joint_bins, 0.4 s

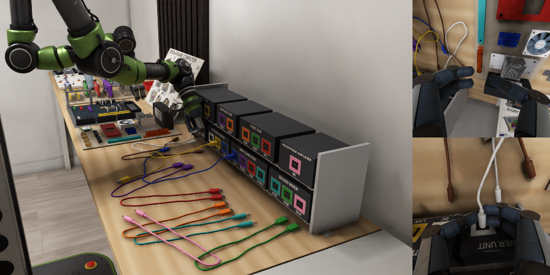R joints -29 20 61 -37 -92 -55, 562 -42 827, 20 4 -98, -1 100 4, 5, tips 0 -11 128, 12 10 130, -12 12 130. L joints -15 -13 118 -28 -100 -79, 409 160 924, 17 -25 -95, 5 97 -25, 23, tips 0 21 129, 12 -19 130, -12 -19 131. Torso joints 736. Base. Camera 51 -1211 1305, 39 85 -36, 91 -42 0

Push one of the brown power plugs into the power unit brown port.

127 126 131 128 127 128 0 128 129 126 128 126 127 128 127 127 128 128 128 128 128 128 47 128 128 128 128 128 128 128 128 128 128 128 128 128
